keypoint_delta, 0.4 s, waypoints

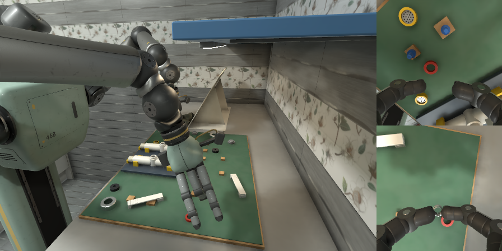R 30 324 383, 38 92 -9, 2 -10 -99, 6, tips 0 -14 129, 23 95 136, 0 10 131, -23 92 137. L -71 334 787, 0 100 0, 61 0 -79, 29, tips 0 24 129, 23 -102 130, 0 -23 131, -23 -103 129. Base. Camera 397, -1 37 93, 100 2 0

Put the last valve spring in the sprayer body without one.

R430500590500499494500501506t500502500i500500500m500496498r500503498 L524516581510500520490500484t500500500i500499499m500500500r500500500 B500500500
